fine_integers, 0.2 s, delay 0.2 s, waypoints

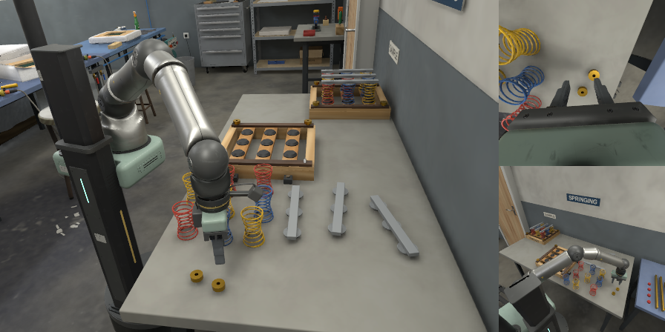R -321 -566 85, 0 1 -100, -88 -48 0, 46. Base. Camera -841 -911 628, 79 39 -48, 41 -91 -6
-32112,-56618,8471,-26965,16017,62,4638,0,0,0

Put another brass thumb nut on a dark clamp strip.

-35005,-57944,4074,-27304,15667,17,4638,27,3,1
